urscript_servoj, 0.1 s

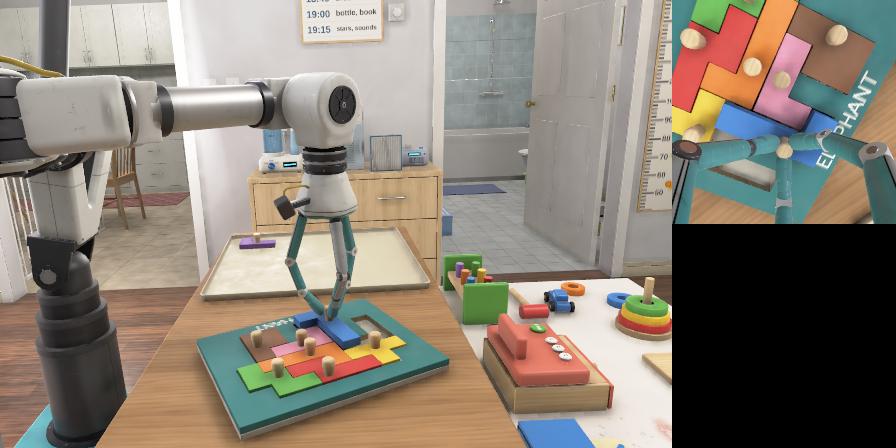R joints 121 70 -106 113 98 -89 -66, 564 -388 54, -1 3 -100, -30 95 4, 10, tips 0 -11 199, 10 5 200, -10 6 200. Torso joints 198. Base. Camera 545 -1063 366, 5 96 -27, 100 -6 -4
servoj([2.1113, 1.2284, -1.8472, 1.9696, 1.7173, -1.5557, -1.1544])
rq_move(240)
set_thumb([0.000, -0.011, 0.199])
set_index([0.010, 0.005, 0.200])
set_middle([-0.010, 0.006, 0.200])
set_torso([0.198])
set_base([0.000, 0.000, 0.0000])

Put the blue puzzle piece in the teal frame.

servoj([2.0995, 1.2311, -1.8505, 1.9741, 1.7073, -1.5445, -1.1533])
rq_move(255)
set_thumb([0.000, -0.001, 0.195])
set_index([-0.008, -0.004, 0.192])
set_middle([0.008, -0.005, 0.192])
